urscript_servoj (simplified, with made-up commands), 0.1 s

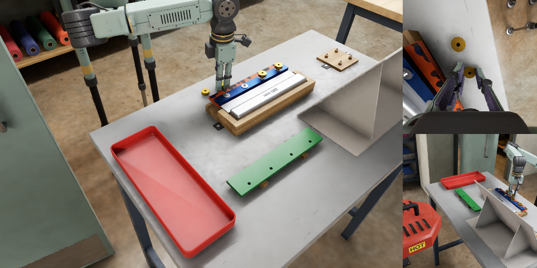R joints 28 111 -81 99 -67 95 -6, 667 207 23, 0 0 -100, -98 18 0, 24. Torso joints 568. Base. Camera 1336 -186 603, -62 30 -73, 45 89 -1
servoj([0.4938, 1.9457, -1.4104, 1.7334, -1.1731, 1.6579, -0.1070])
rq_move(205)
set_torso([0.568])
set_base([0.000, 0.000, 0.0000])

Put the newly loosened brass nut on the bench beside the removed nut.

rq_move(179)
